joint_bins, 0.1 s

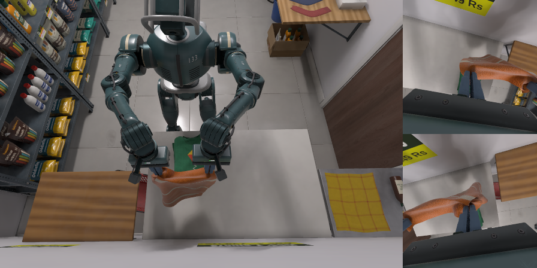R joints 115 -1 -85 29 96 -102 33, 608 -52 479, 20 7 -98, 1 -100 -7, 3. L joints 114 11 -82 42 94 -104 33, 606 117 482, 21 -6 -98, -1 -100 6, 4. Torso joints 468. Base. Camera 781 103 1182, -40 -1 -92, 1 100 -2

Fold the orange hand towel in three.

128 127 128 127 128 128 128 8 128 129 128 129 128 128 128 9 128 127 130 128
